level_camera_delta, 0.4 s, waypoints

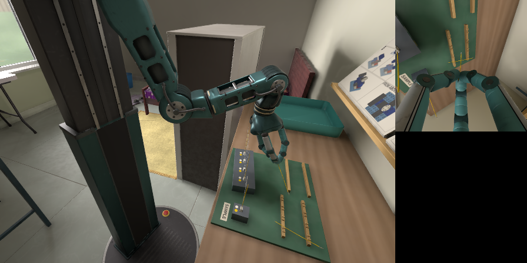R 254 384 429, 35 82 -45, 40 -56 -72, 0, tips 0 -11 153, 3 2 152, -4 2 152. Base. Camera 572, 1 55 83, 100 -2 0

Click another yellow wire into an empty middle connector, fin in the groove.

R465494565532566502501t500506497i491495495m508495495 B500500500
